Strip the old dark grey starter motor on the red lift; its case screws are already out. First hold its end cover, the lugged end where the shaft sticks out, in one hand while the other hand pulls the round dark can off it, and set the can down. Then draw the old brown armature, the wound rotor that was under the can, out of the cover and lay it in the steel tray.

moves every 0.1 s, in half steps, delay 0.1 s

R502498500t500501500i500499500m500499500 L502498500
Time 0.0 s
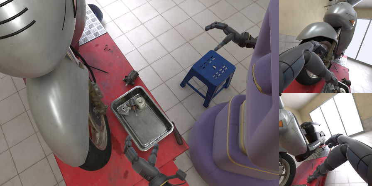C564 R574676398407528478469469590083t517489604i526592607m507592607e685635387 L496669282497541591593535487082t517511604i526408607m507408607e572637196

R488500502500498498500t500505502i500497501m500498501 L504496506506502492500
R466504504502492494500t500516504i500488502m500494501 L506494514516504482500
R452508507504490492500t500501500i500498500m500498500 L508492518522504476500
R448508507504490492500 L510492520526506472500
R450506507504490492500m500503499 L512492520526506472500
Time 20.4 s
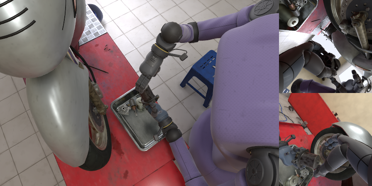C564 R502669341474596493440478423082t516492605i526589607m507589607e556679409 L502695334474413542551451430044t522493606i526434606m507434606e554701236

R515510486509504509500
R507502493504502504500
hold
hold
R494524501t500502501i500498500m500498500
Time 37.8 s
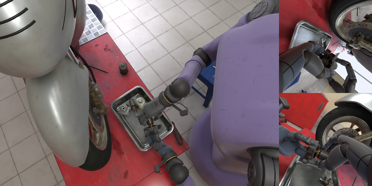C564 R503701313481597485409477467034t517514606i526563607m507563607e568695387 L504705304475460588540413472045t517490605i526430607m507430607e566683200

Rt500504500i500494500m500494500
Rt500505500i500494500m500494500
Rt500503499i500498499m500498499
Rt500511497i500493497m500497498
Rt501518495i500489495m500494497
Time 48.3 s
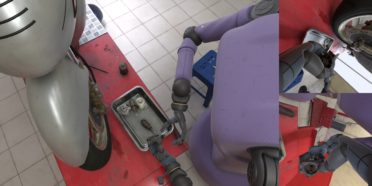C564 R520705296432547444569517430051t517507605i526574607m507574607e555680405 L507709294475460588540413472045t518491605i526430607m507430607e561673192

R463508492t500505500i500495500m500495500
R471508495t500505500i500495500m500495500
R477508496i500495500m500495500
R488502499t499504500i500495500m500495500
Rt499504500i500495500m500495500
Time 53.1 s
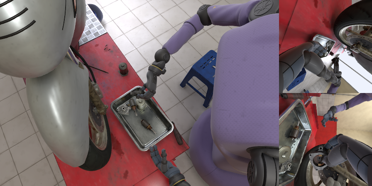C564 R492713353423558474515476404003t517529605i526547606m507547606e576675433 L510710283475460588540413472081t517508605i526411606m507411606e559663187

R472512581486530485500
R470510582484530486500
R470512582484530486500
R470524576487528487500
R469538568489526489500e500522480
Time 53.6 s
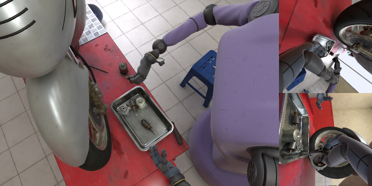C564 R483717376426566486484463408003t517529605i526547606m507547606e582678433 L510710283475460588540413472081t517508605i526411606m507411606e559663187

R471556547493518493500e490534463
R473564527498508496500
R477572510
R481566506500502500500
R490540501
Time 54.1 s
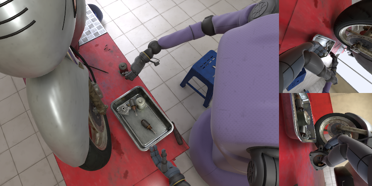C564 R475735385428569491473460412002t517529605i526547606m507547606e579688420 L510710283475460588540413472081t517508605i526411606m507411606e559663187

hold
hold
hold
hold
hold
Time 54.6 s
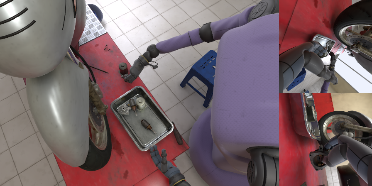C564 R474738385428569491472460413002t517529605i526547606m507547606e578689418 L510710283475460588540413472081t517508605i526411606m507411606e559663187

L502498498
L500498498
hold
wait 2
R504508498498500498500
R506520497496500498500
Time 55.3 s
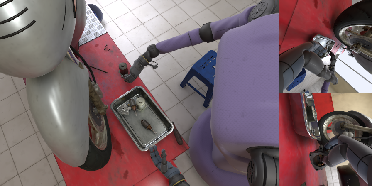C564 R474738385428569491472460413002t517529605i526547606m507547606e578689418 L510710283475460588540413472081t517508605i526411606m507411606e559663187

R506524497496500498500
R504520498496500498500
R504516500
R502510500
R502502500
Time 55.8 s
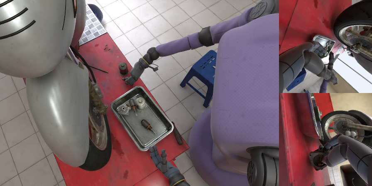C564 R475745385430570489472458414002t517529605i526547606m507547606e577691413 L510710283475460588540413472081t517508605i526411606m507411606e559663187

hold
hold
Rt502508498i500494498m500497499
Rt499500500i500499500m500499500
Rt500498500i500502500m500502500
Rt500496500i500504500m500504500
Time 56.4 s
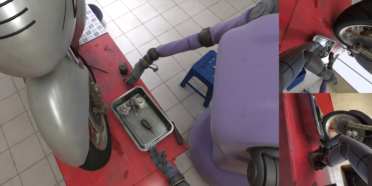C564 R475745385430570489472458414004t517528606i526548607m507548607e577691413 L510710283475460588540413472081t517508605i526411606m507411606e559663187

Rt500490499i500513499m500513499
Rt500477499i500524499m500524499
Rt500482500i500520500m500520500
Rt500490500
hold
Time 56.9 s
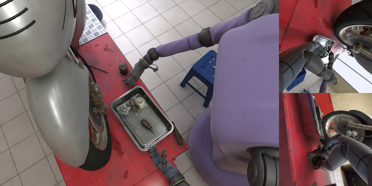C564 R475745385429570489472458414045t517509605i526570607m507570607e577691413 L510710283475460588540413472081t517508605i526411606m507411606e559663187

hold
R506488497
R513470491e513492525
R519458488
R523452488
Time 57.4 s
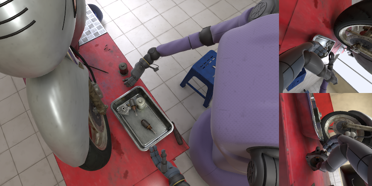C564 R477741384429570489471458414047t516509605i526572607m507572607e580690418 L510710283475460588540413472081t517508605i526411606m507411606e559663187

R529446489
R536436496
R544430501
R551426505500498500500e528442572
R553424509
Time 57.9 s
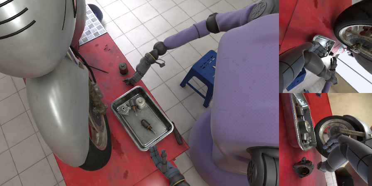C564 R486726382429570489471458414047t516509605i526572607m507572607e589679435 L510710283475460588540413472081t517508605i526411606m507411606e559663187

R553424509
R543440506
R520470502
L502498500
hold
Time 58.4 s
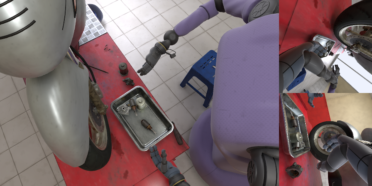C564 R496712384430570489472458414047t516509605i526572607m507572607e593667444 L510710283475460588540413472081t517508605i526411606m507411606e559663187

hold
hold
hold
hold
hold
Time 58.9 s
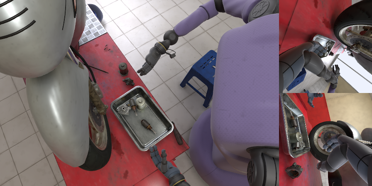C564 R496712384430570489472458414047t516509605i526572607m507572607e593668444 L510710283475460588540413472081t517508605i526411606m507411606e559663187

hold
hold
hold
hold
hold
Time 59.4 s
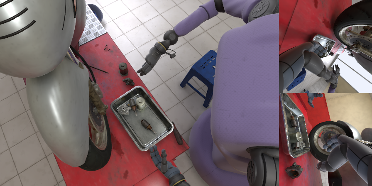C564 R496712384430570489472458414047t516509605i526572607m507572607e593668444 L510710283475460588540413472081t517508605i526411606m507411606e559663187

done
